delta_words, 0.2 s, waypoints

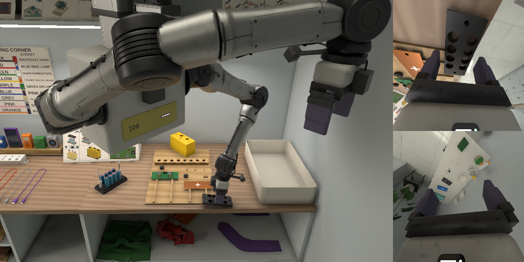R 245 220 481, 0 100 0, 69 0 72, 94. L 116 894 1053, -14 99 -1, 4 0 -100, 71. Base. Camera 944, 1 47 88, 100 -2 0

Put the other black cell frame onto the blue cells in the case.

L down 15 tipaway 0 B500500500
